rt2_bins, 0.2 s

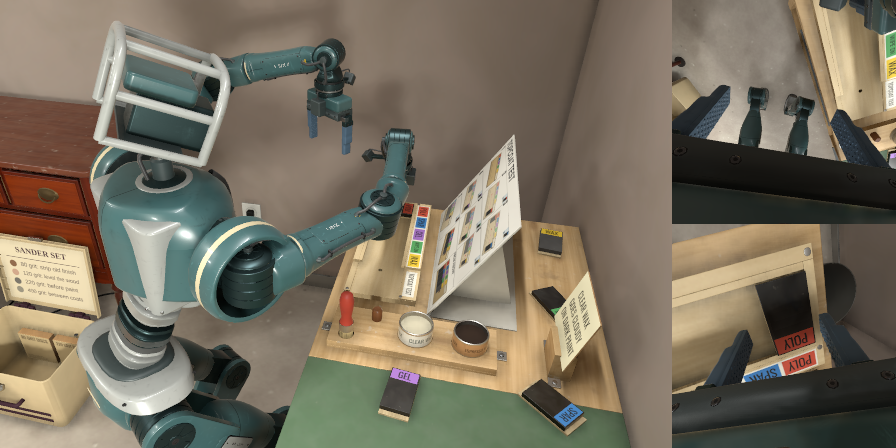R 651 -25 63, 21 16 -96, 79 55 26, 73. L 481 58 263, 0 0 -100, 0 -100 0, 110. Base. Camera -324 -861 845, 55 62 -56, 75 -67 1

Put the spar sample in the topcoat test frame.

0 107 105 139 130 130 128 73 128 128 128 128 128 128 0 128 128 128
